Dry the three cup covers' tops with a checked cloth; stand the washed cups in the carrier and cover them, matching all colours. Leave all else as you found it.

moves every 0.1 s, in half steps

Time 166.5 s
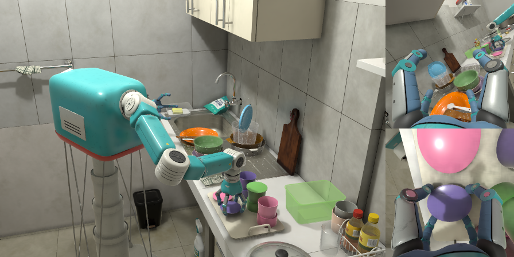C523 R531719571500600500586500450080t500452623i546500623m500546623r454500623e477651526 L461672731582482446443476422109t500562623i561500623m500439624r439500623e362698716

R498414498
R500400500
R506394509
R514402521
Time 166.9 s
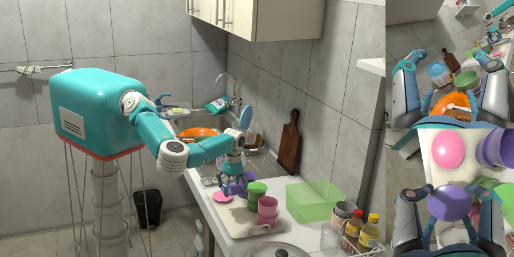C523 R531701571500600500586500450080t500452623i546500623m500546623r454500623e477642523 L461672731582482446443476422109t500562623i561500623m500439624r439500623e362698716

R531432547e555466523
R549466573e579470542
R556486587502500500500e587476556
R556494587
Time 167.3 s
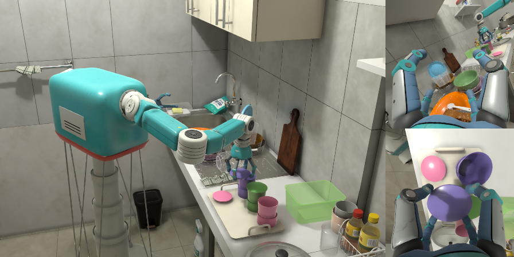C523 R542691588500600501586501450080t500452623i546500623m500546623r454500623e493635532 L461672731582482446443475422109t500562623i561500623m500439624r439500623e362698716

R547496573
R536496554
R519496528
R504498509
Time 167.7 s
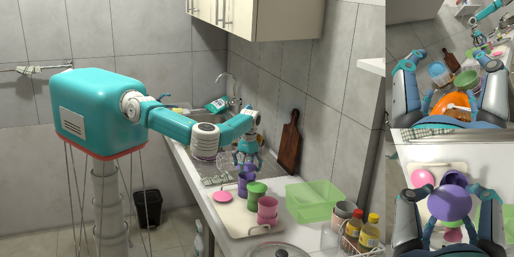C523 R549691598500600501586501450080t500452623i546500623m500546623r454500623e503633541 L461672731582482446443475422109t500562623i561500623m500439624r439500623e362698716

hold
hold
R504514511502500500500
R508528522504500501500
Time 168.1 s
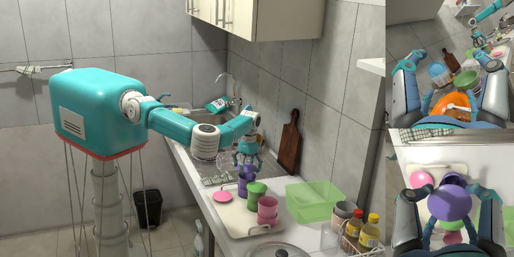C523 R549694600499600502586501450080t500452623i546500623m500546623r454500623e504635542 L461672731582482446443476422109t500562623i561500623m500439624r439500623e362698716

R508530520
R505528513502500500500
R503524507
R500522502
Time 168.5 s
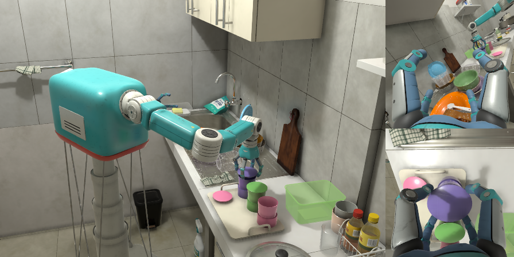C523 R551700603499600503586502450080t500452623i546500623m500546623r454500623e505640545 L461672731582482446443476422109t500562623i561500623m500439624r439500623e362698716

R498520500
R498520500
Rt500499500i496500500m500497500r503500500
R500502500t500497500i502500500m500503500r498500500
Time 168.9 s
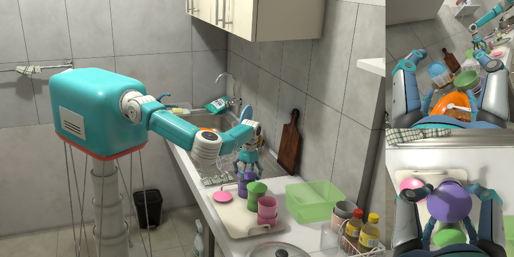C523 R550703603499600503586502450080t500452623i546500623m500545623r454500623e505643545 L461672731582482446443476422109t500562623i561500623m500439624r439500623e362698716

Rt500495500i507500500m500507500r494500500
Ri507500500m500507500r493500500
hold
Rr497500500
Rr499500500
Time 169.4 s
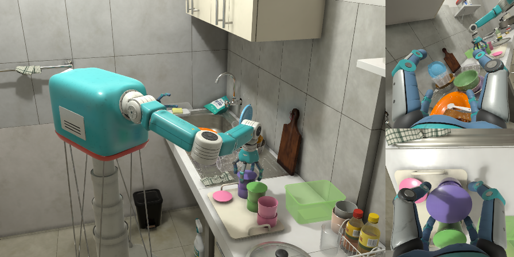C523 R551704603499600503586502450092t500447623i553500623m500552623r447500623e505643545 L461672731582482446443476422109t500562623i561500623m500439624r439500623e362698716

hold
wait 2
R498470498t500498500i502500500m500503500r498500500
R493446496500502500500
R465446489500512500500i502500500r498500500
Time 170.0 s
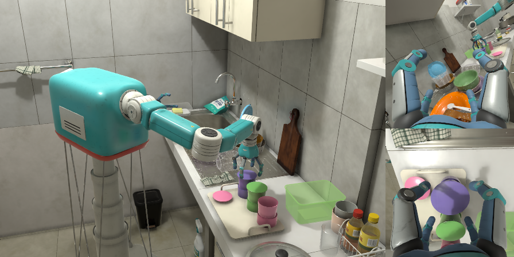C523 R550698602499600503586502449095t500446624i554500623m500554623r446500623e505639544 L461672731582482446443476422109t500562623i561500623m500439624r439500623e362698716

R433458480498522500500
R413478474496528499500
R407500473496532501500
R419530476498528502500
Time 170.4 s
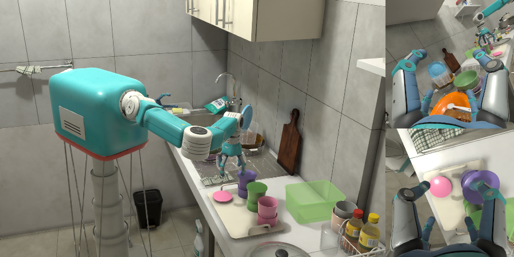C523 R531694597500600501572500431096t500446624i555500623m500555623r445500623e497634535 L461672731582482446443476422109t500562623i561500623m500439624r439500623e362698716

R437554479498522502500
R464562489500512500500
R486554497500504500500
R498530500
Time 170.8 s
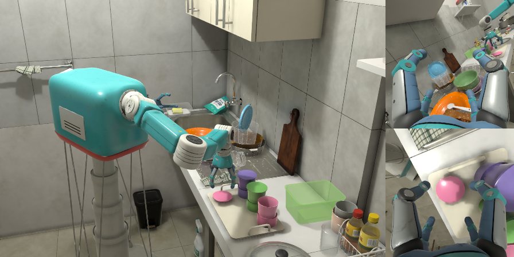C523 R524707595500600500567500425096t500446624i555500623m500555623r445500623e491640531 L461672731582482446443476422109t500562623i561500623m500439624r439500623e362698716

hold
hold
hold
R500498500
R500502500m500499500
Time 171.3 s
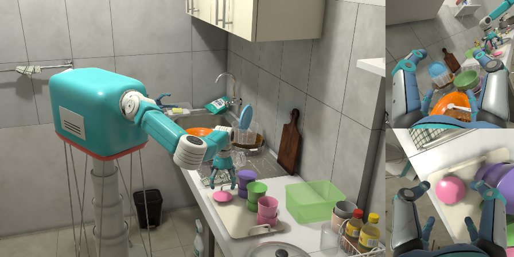C523 R524707595500600500567500425096t500446624i555500623m500555623r445500623e491640532 L461672731582482446443476422109t500562623i561500623m500439624r439500623e362698716

R500522498
R503544496
R502550498
R500546500
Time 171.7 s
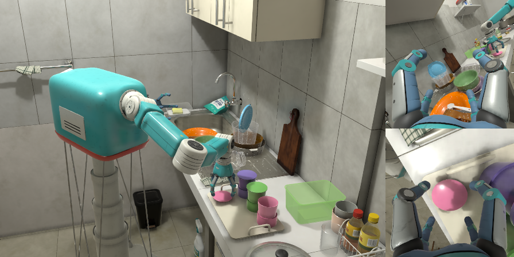C523 R524717595500600500567500425096t500446624i555500623m500554623r445500623e491645533 L461672731582482446443476422109t500562623i561500623m500439624r439500623e362698716

R500542500
R500538500
R500522498
hold
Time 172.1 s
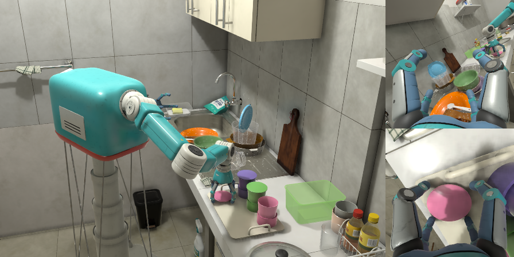C523 R525724594500600500567500425096t500446624i555500623m500554623r445500623e490650534 L461672731582482446443476422109t500562623i561500623m500439624r439500623e362698716

hold
Rt500504500i496500500m500495500r504500500
R500498500t500512500i488500500m500488500r512500500
Ri488500500m500488500
Ri490500500m500495500r510500500
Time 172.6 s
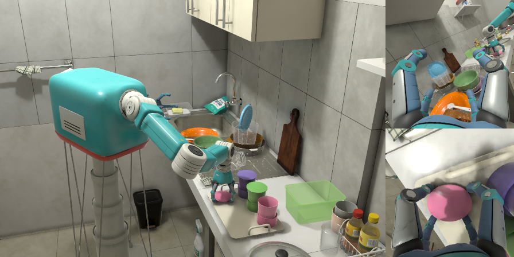C523 R525724594500600500567500426080t500454624i547500623m500547623r453500623e490650534 L461672731582482446443476422109t500562623i561500623m500439624r439500623e362698716

Rt500493500i499500500m500499500r501500500
Rt500497500i495500500m500493500r506500500
Rt500500499i493500499m500492499r507500499
Rt500502499r508500499
hold
Rm500494500
hold
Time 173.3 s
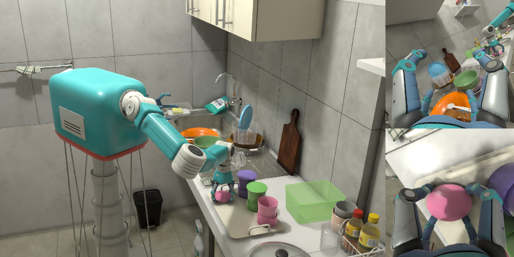C523 R525724594500600500567500425080t500452623i546500623m500545623r454500623e490650534 L461672731582482446443476422109t500562623i561500623m500439624r439500623e362698716

R498494500
R498472500
R500448500
R498426498
